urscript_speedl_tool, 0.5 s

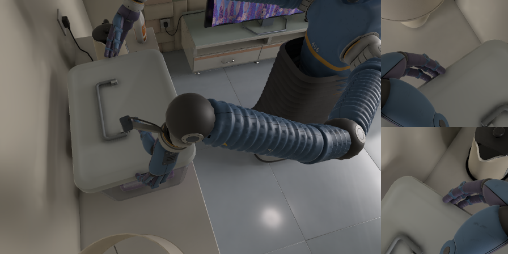R -239 542 625, -25 55 -79, -43 67 61, 116, tips 15 -27 139, 23 111 142, 7 121 139, -9 122 135. L -116 546 283, -56 62 56, -7 -70 71, 116, tips 15 27 139, 23 -115 141, 7 -123 140, -10 -121 135. Camera 1660, 2 84 54, 100 -2 0

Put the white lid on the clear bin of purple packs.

speedl(in_tool([-0.015, 0.021, 0.015, 0.00, 0.00, 0.00]), a=5) # right
rq_move(16) # right
set_thumb([0.000, 0.000, 0.000]) # right
set_index([0.000, 0.000, 0.000]) # right
set_middle([-0.002, -0.019, 0.000]) # right
set_ring([-0.003, -0.017, 0.003]) # right
speedl(in_tool([-0.012, -0.022, 0.017, 0.00, 0.00, 0.00]), a=5) # left
rq_move(12) # left
set_thumb([0.000, 0.000, 0.000]) # left
set_index([0.001, 0.005, 0.002]) # left
set_middle([0.000, 0.020, -0.003]) # left
set_ring([0.000, 0.018, 0.003]) # left
